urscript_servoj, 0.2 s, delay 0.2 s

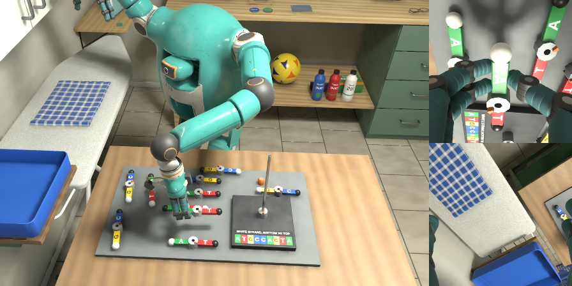R joints -7 147 62 89 -34 108 139, 313 -201 459, 0 0 -100, 0 100 0, 126, tips 0 -75 146, 12 74 147, -12 74 147. L joints 96 59 -85 66 -84 90 -120, 569 344 91, -9 14 -99, -83 -56 0, 12, tips 0 14 145, 12 -15 146, -12 -15 146. Torso joints 467. Base. Camera 1139 822 949, -64 -43 -64, -56 83 0
servoj([-0.1296, 2.5654, 1.0863, 1.5583, -0.5881, 1.8772, 2.4199]) # right
rq_move(0) # right
set_thumb([0.000, -0.075, 0.146]) # right
set_index([0.012, 0.074, 0.147]) # right
set_middle([-0.012, 0.074, 0.147]) # right
servoj([1.6755, 1.0374, -1.4869, 1.1484, -1.4649, 1.5690, -2.0912]) # left
rq_move(231) # left
set_thumb([0.000, 0.014, 0.145]) # left
set_index([0.012, -0.015, 0.146]) # left
set_middle([-0.012, -0.015, 0.146]) # left
set_torso([0.467])
set_base([0.000, 0.000, 0.0000])

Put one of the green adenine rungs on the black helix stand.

servoj([1.7950, 1.1583, -1.4428, 1.2200, -1.4252, 1.7313, -2.1108]) # left
rq_move(255) # left
set_thumb([0.000, 0.000, 0.139]) # left
set_index([0.012, -0.005, 0.142]) # left
set_middle([-0.012, -0.005, 0.142]) # left
